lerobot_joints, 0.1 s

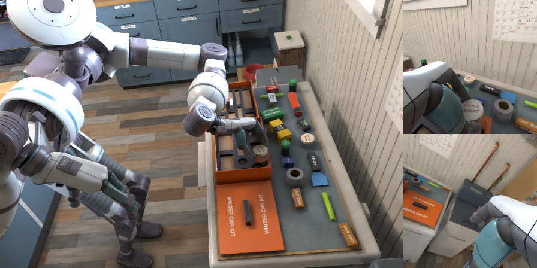R joints 16 76 63 129 91 -106 27, 426 -503 418, 0 -1 -100, 100 0 0, 119, tips 21 -14 152, 30 130 154, 6 130 155. L joints 99 20 -81 112 23 -115 139, 734 -57 141, 48 -20 -85, -55 -83 -11, 27, tips 21 -25 153, 22 -90 155, 9 -56 78. Torso joints 439. Base. Camera 801 -865 1018, -22 69 -69, 97 19 -13
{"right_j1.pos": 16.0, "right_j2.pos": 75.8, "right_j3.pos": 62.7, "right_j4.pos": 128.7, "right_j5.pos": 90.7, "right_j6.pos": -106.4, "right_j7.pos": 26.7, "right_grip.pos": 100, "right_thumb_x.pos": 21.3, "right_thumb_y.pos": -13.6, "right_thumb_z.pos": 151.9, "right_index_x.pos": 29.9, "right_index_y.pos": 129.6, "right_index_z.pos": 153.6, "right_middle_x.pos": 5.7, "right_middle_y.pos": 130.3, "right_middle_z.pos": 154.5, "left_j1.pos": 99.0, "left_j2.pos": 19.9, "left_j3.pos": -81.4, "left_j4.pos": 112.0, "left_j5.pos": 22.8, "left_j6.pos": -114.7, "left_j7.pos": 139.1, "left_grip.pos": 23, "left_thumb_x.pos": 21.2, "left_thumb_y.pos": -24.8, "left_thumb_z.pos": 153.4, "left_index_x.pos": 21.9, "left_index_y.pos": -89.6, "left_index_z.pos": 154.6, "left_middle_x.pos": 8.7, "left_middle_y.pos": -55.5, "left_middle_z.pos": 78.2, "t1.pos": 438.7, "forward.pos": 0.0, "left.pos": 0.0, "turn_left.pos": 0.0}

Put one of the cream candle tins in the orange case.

{"right_j1.pos": 16.0, "right_j2.pos": 75.9, "right_j3.pos": 62.7, "right_j4.pos": 128.6, "right_j5.pos": 90.7, "right_j6.pos": -106.5, "right_j7.pos": 26.6, "right_grip.pos": 100, "right_thumb_x.pos": 21.2, "right_thumb_y.pos": -13.5, "right_thumb_z.pos": 151.9, "right_index_x.pos": 30.0, "right_index_y.pos": 129.5, "right_index_z.pos": 153.6, "right_middle_x.pos": 5.7, "right_middle_y.pos": 130.2, "right_middle_z.pos": 154.5, "left_j1.pos": 98.5, "left_j2.pos": 20.4, "left_j3.pos": -84.4, "left_j4.pos": 112.0, "left_j5.pos": 22.7, "left_j6.pos": -114.9, "left_j7.pos": 142.7, "left_grip.pos": 10, "left_thumb_x.pos": 22.3, "left_thumb_y.pos": -37.5, "left_thumb_z.pos": 151.4, "left_index_x.pos": 24.0, "left_index_y.pos": -77.2, "left_index_z.pos": 152.6, "left_middle_x.pos": 8.7, "left_middle_y.pos": -55.6, "left_middle_z.pos": 78.1, "t1.pos": 438.1, "forward.pos": 0.0, "left.pos": 0.0, "turn_left.pos": 0.0}
